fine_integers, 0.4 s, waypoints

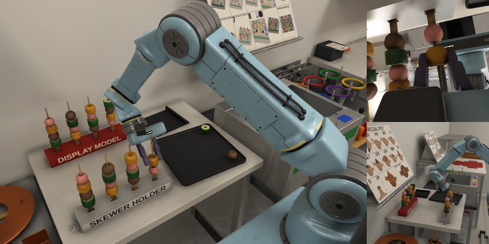R 463 206 112, -65 0 -76, 0 -100 0, 28. Base. Camera -94 481 669, 67 -47 -57, -57 -82 0
46263,20571,11226,-29443,-32,10894,2791,0,0,0

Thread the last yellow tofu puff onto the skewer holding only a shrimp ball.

46263,20571,10226,-29492,112,10810,2627,2,-1,-1
